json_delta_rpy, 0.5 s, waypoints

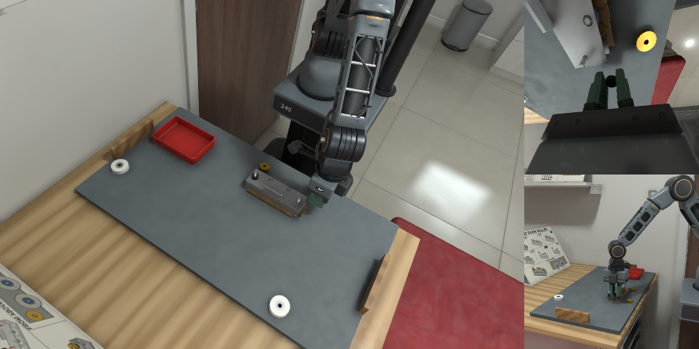R 445 184 71, 1 0 -100, -100 0 -1, 16. Camera 948 244 726, -57 -25 -78, -52 84 12

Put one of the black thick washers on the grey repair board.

{"arm": {"position": {"x": -8.3, "y": 10.4, "z": -38.3}, "rotation": {"roll": 0.3, "pitch": 0.0, "yaw": 0.0}, "grip": 0.00}}
